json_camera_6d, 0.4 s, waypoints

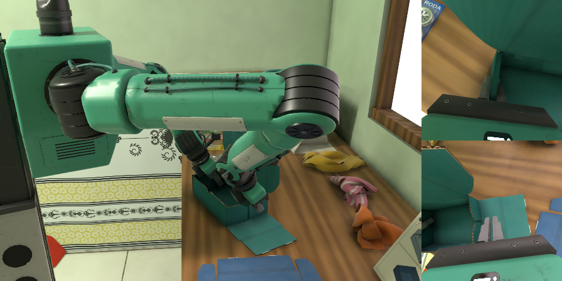R 133 187 1090, 35 65 67, 50 48 -72, 6. L 28 147 1363, 48 69 54, 47 33 -82, 9. Base. Camera 674, -1 -93 -38
{"right": {"position": [0.133, 0.187, 1.090], "rotation": [0.791, -0.593, 0.152, 0.498, 0.480, -0.722], "gripper": 0.006}, "left": {"position": [0.028, 0.147, 1.363], "rotation": [0.746, -0.645, 0.167, 0.467, 0.327, -0.822], "gripper": 0.009}, "base": [0.000, 0.000, 0.000]}

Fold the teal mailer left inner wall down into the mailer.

{"right": {"position": [0.161, 0.204, 1.057], "rotation": [0.843, -0.442, 0.306, 0.533, 0.609, -0.587], "gripper": 0.008}, "left": {"position": [0.027, 0.150, 1.367], "rotation": [0.732, -0.664, 0.153, 0.468, 0.327, -0.821], "gripper": 0.005}, "base": [0.000, 0.000, 0.000]}
